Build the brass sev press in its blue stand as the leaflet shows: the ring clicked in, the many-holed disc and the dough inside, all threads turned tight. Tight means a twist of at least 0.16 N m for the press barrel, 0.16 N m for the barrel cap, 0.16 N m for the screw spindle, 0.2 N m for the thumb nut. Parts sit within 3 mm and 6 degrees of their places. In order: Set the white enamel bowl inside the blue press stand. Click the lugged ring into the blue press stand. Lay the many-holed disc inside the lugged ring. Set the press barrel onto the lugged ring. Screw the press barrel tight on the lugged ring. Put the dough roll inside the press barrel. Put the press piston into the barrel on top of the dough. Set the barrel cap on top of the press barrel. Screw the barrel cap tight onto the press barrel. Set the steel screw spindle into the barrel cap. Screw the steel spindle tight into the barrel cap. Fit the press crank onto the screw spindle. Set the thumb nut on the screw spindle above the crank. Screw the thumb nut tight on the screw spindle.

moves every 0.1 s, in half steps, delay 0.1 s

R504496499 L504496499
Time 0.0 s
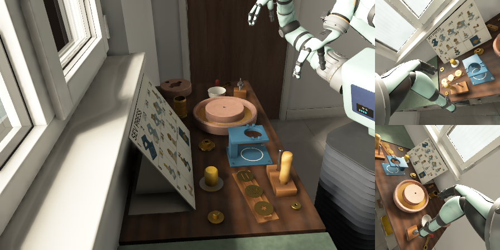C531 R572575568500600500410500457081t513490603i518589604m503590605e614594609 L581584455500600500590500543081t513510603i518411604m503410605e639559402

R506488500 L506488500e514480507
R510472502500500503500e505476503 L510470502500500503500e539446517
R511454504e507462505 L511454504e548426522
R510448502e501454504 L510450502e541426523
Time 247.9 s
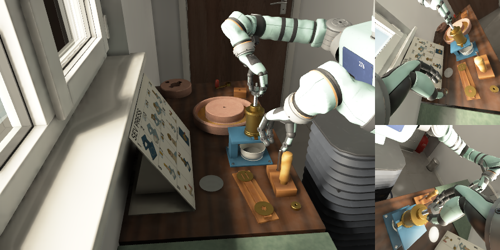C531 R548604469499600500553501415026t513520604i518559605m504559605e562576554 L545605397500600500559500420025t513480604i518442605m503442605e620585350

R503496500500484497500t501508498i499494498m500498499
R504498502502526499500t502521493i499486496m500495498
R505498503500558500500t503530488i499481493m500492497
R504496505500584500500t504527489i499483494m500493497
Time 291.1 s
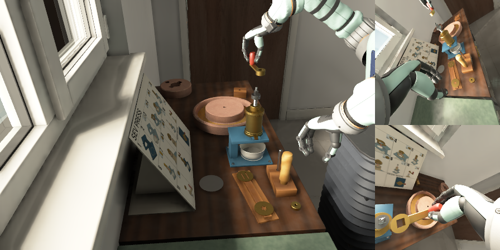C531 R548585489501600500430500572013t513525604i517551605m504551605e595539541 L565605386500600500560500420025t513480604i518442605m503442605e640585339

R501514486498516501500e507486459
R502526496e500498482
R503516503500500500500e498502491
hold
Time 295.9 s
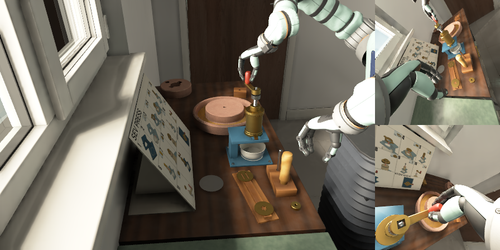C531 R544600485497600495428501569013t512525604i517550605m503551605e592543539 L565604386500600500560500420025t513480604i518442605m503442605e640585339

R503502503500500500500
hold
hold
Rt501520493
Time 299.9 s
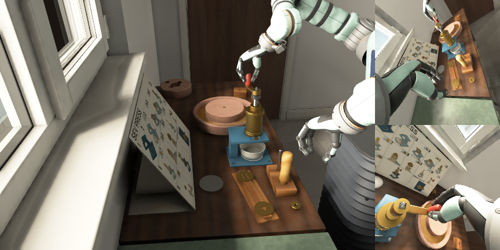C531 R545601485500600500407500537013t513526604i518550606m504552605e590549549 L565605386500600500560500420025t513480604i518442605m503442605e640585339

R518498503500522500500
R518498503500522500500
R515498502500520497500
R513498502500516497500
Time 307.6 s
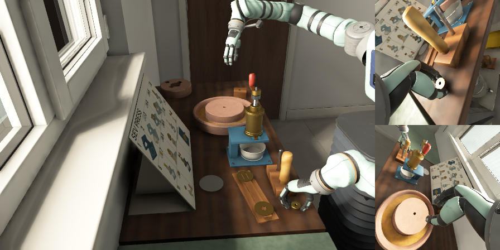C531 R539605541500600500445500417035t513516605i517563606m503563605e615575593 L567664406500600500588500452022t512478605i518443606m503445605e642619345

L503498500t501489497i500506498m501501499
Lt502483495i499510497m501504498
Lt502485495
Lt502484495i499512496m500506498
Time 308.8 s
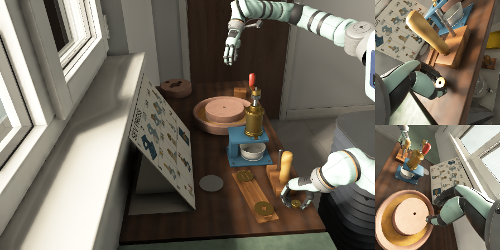C531 R539605541500600500445500417035t513516605i517563606m503563605e615575593 L567661406500600500588500452020t513476604i518443605m503445605e641618344

L500408500i499508498e482452489
L501398504t502488497
L499398508502498499500t502486496i500510497m500503499
L496406517502496499500t502484496i500511497m500504499
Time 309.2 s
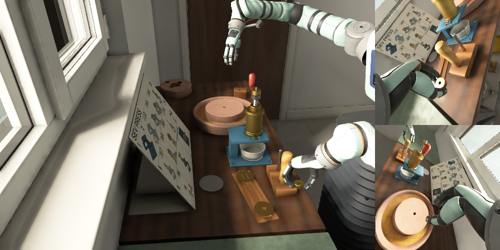C531 R539605541500600500445500417035t513516605i517563606m503563605e615575593 L567642406500600500588500452020t513477604i517443605m503445604e638607342

L492416528500490500500t502484495i500512497
L489430536500480500500
L489442542500470500500
L487448549501464502500
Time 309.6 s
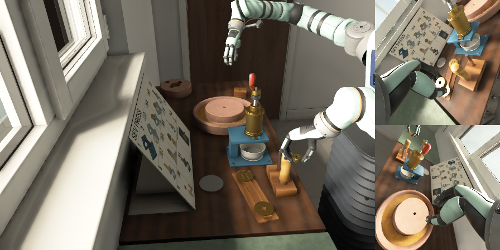C531 R539605541500600500445500417035t513516605i517563606m503563605e615575593 L564625413500600500593500463019t513476604i519443605m503446605e629597343

L485452556501464502500
L483454563500464500500
L483454565500464500500
L481454564501464502500
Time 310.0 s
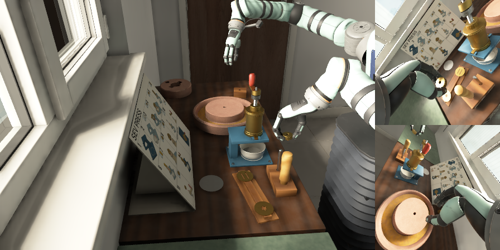C531 R539605541500600500445500417035t513516605i517563606m503563605e615575593 L561616426500600500599500490019t513475604i519443606m503446605e612591353

L483456563501464502500
L483456563500464500500
L484454564500464500500
L483454563501464502500e459436584
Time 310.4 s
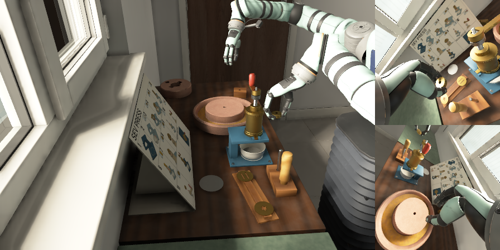C531 R539605541500600500445500417035t513516605i517563606m503563605e615575593 L556607440501600500599499517019t512475604i519443606m503446605e597578369

L483454563501464502500e467440587
L484456561501464502500i498513496
Re495500497 L484456561501466502500e491426593
L484454561501466502500e503420595
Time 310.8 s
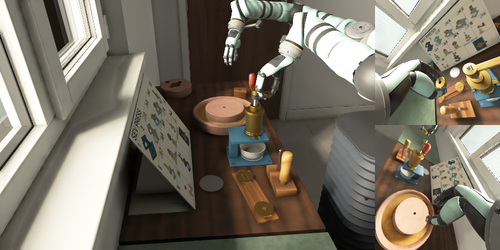C531 R539605541500600500445500417035t513516605i517563606m503563605e615575593 L552598454501600500590499543019t513475604i518443606m503446605e590562388

L485456558501464502500e513424600
L485470553501468502500e515444593
L488484545501474502500e513466579
L494504524501486502500e503492546
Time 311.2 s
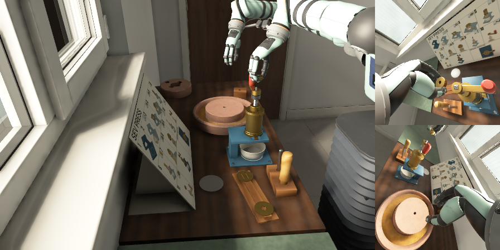C531 R539605542500600500445500417035t513516605i517563606m503563605e615575593 L548591467500600500576500565019t513475604i518443605m503446605e592546409

L500522506
L503518497t502488496i500512496m501503499
L502506496t502491498i500510497m501502500
hold
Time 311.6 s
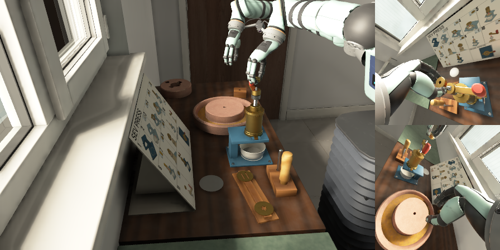C531 R539605541500600500445500417035t513516605i517563606m503563605e615575593 L548594469500600500574500568019t512476604i518443605m503446605e593545415

hold
Lt501489497
hold
hold
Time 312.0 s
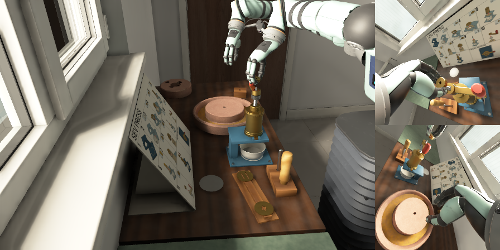C531 R539605542500600500445500417035t513516605i517563606m503563605e615575593 L547594469500600500574500568020t513477604i518443605m504446605e593545415

hold
hold
L503496497
L505496496
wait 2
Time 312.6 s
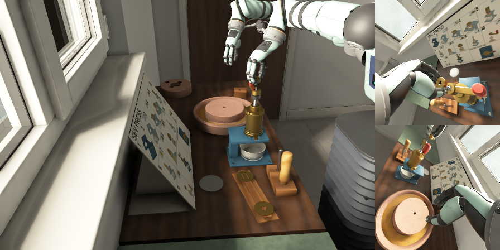C531 R539605541500600500445500417035t513516605i517563606m503563605e615575593 L548594469500600500574500568020t512477604i518443605m504446605e593545414

hold
L506508498
L509518498
L506518498498498501500
L503514497
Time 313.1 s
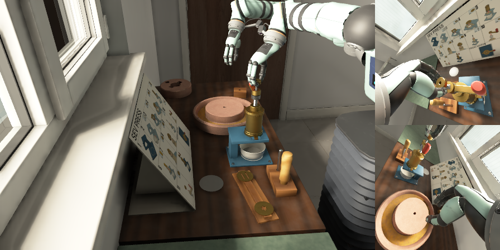C531 R539605541500600500445500417035t513516605i517563606m503563605e615575593 L548597468500600500574500568020t512477604i518443605m504446605e592546414

L503510497500500500500t503489497i499508498
L503508497
L503504497
hold
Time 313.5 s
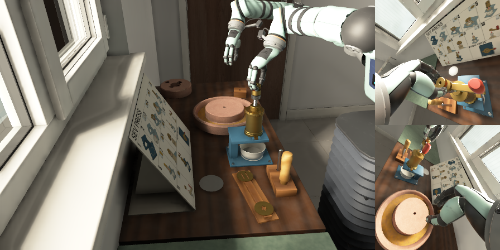C531 R539605541500600500445500417035t513516605i517563606m503563605e615575593 L548600468500600500573500568020t513477604i518443605m504446605e592547414

hold
L500498497500528500500t501490497m500501499
L500498497500558500500t501491498i499507498
L502500496502582499500t500491498e474572422
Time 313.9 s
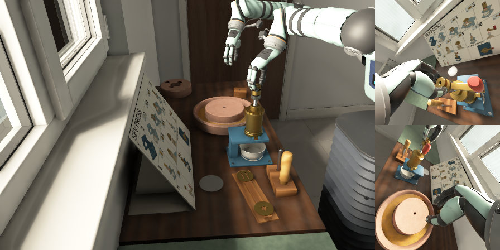C531 R539605542500600500445500417035t513516605i517563606m503563605e615575593 L548600469500600499579501562020t514477604i518443605m504446605e591548412

L502500496502598499500t500489497i499509497
L499498496502604499500t500486496i500511497m500503499
L500498497500606500500t500484495i500512497
L500498497501606502500t500483495i500513497
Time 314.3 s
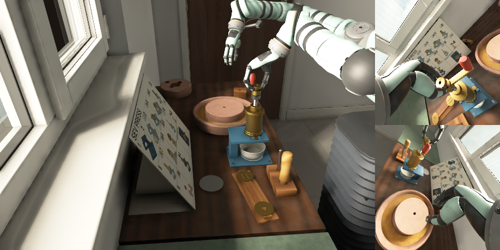C531 R539605541500600500445500417035t513516605i517563606m503563605e615575593 L548600468501600500600499497020t514477604i517443605m503446605e587565394

L500498497503606500500m500503499e501592465
L500498497502606499500t501485495i499512496
L499498498502606499500t501487496i499511497
L499498498502606499500t500488497i499510497m501502499
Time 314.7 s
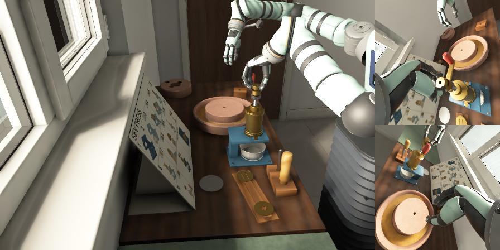C531 R539605541500600500445500417035t513516605i517563606m503563605e615574593 L548600468500600499567499426019t513476604i518443606m503446605e587583386

L500498500502606499500t500489497i499511497e484532549
L500498500502606499500
L502498499500606500500t499489497i500511497
L503498500500602500500
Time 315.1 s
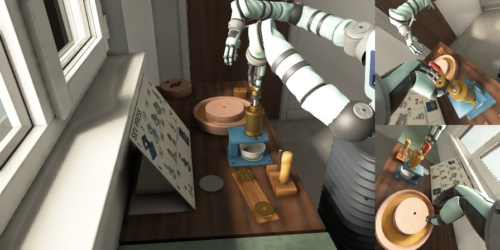C531 R539605541500600500445500417035t513516605i517563606m503563605e615575593 L547600468500600499494500400020t514476604i517442605m504445605e584589395

L503498500500590500500t499491498i500509498
L504496499500554500500t500497500i499503500m500501500
L507496496t501500500i499499500m500499500
Lt501501500i499498500
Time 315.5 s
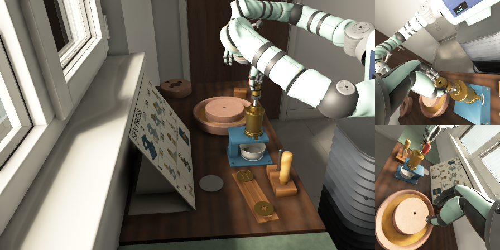C531 R539605542500600500445500417035t513516605i517563606m503563605e615575593 L547600469500600500437500422020t513476604i518442606m504445605e582583409

L505498496500500500500t501501500i500498500m500498500
Lt501502500i500498500m500498500
L504496499500496500500t500503500i500497500m500497500
L504496499500472500500i500498500
